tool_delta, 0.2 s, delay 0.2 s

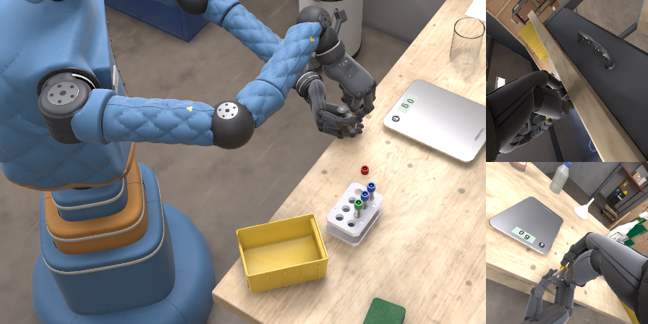R 152 1323 1193, 0 100 0, 75 0 -66, 7, tips 17 35 124, 24 58 124, 6 59 125, -13 41 59. L 159 1386 1195, 92 1 -38, 38 0 92, 0, tips 25 -48 120, 25 -60 123, 6 -32 89, -14 -61 122. Camera 1409, -6 78 62, 100 7 0

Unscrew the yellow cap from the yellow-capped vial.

R499501502500500500493t503523491i499489496m500488494r500501498 L501500500500500500501t500492496i499512496m500494509r501507497
